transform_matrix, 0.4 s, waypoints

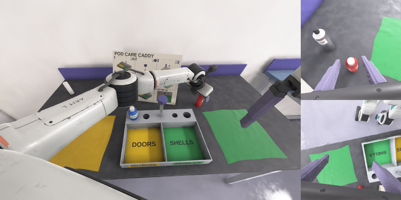R 380 -240 279, 0 0 -100, 0 100 0, 128. L 684 -122 80, 45 -37 -82, -64 -77 0, 62. Base. Head 18 46. Camera 147 25 533, 66 21 -72, 31 -95 0
right matrix: -1.000 -0.001 0.000 0.380 -0.001 1.000 -0.001 -0.240 0.000 -0.001 -1.000 0.279; gripper: 0.128
left matrix: 0.629 -0.636 0.446 0.684 -0.521 -0.771 -0.366 -0.122 0.577 -0.002 -0.817 0.080; gripper: 0.062
base: 0.000 0.000 0.000
head: 0.313 0.804

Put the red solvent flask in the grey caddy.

right matrix: -1.000 -0.001 0.000 0.379 -0.001 1.000 -0.001 -0.240 0.000 -0.001 -1.000 0.279
left matrix: 0.629 -0.636 0.446 0.683 -0.520 -0.772 -0.366 -0.123 0.577 -0.002 -0.816 0.076; gripper: 0.024
